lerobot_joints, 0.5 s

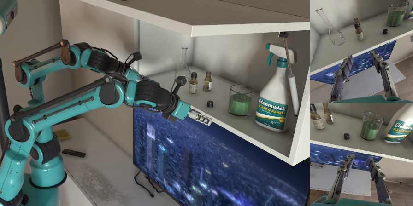R joints 2 23 62 49 54 117, 716 -44 1612, 61 59 -53, 69 -72 0, 44. L joints -27 -6 65 -57 62 -107, 547 126 1635, 75 44 -49, 51 -86 0, 56. Torso joints 325. Camera 706 -1082 2141, -13 90 -42, 99 15 3
{"right_j1.pos": 1.7, "right_j2.pos": 23.0, "right_j3.pos": 62.1, "right_j4.pos": 49.0, "right_j5.pos": 53.6, "right_j6.pos": 117.3, "right_grip.pos": 38, "left_j1.pos": -27.1, "left_j2.pos": -5.6, "left_j3.pos": 64.9, "left_j4.pos": -56.5, "left_j5.pos": 62.1, "left_j6.pos": -107.1, "left_grip.pos": 49, "t1.pos": 325.0}

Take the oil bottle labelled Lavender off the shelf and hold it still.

{"right_j1.pos": 1.7, "right_j2.pos": 22.0, "right_j3.pos": 64.1, "right_j4.pos": 49.0, "right_j5.pos": 53.5, "right_j6.pos": 117.3, "right_grip.pos": 38, "left_j1.pos": -27.1, "left_j2.pos": -6.2, "left_j3.pos": 66.3, "left_j4.pos": -56.6, "left_j5.pos": 62.1, "left_j6.pos": -107.1, "left_grip.pos": 49, "t1.pos": 371.9}
